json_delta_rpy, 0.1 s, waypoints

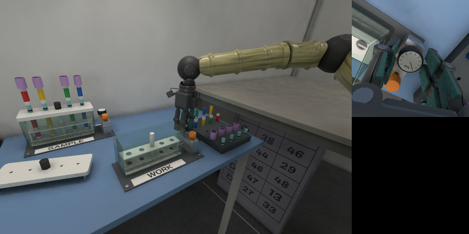R 736 -158 947, 0 0 -100, 29 -96 0, 45. Camera 272 218 1244, 74 -53 -40, -56 -83 6

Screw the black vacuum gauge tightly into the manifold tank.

{"arm": {"position": {"x": 0.2, "y": 0.3, "z": -0.7}, "rotation": {"roll": 0.0, "pitch": 0.0, "yaw": -0.3}, "grip": 0.29}}
